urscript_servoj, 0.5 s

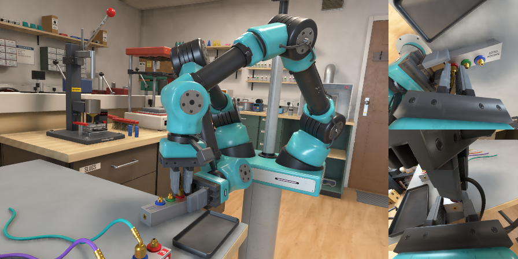R joints -14 64 115 -150 87 -20, 694 -10 23, 96 -25 -12, -25 -97 0, 35. L joints -24 58 79 -22 54 -94, 703 -19 57, 0 -1 -100, 73 -69 0, 15. Camera 1176 273 268, -86 -48 -15, -50 87 6
servoj([-0.2501, 1.1168, 1.9987, -2.6149, 1.5170, -0.3518]) # right
rq_move(161) # right
servoj([-0.4275, 1.0062, 1.3760, -0.3891, 0.9439, -1.6420]) # left
rq_move(214) # left

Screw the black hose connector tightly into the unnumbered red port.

servoj([-0.2490, 1.1179, 1.9979, -2.6186, 1.5198, -0.3510]) # right
rq_move(254) # right
servoj([-0.4274, 1.0065, 1.3754, -0.3885, 0.9449, -1.7453]) # left
rq_move(255) # left
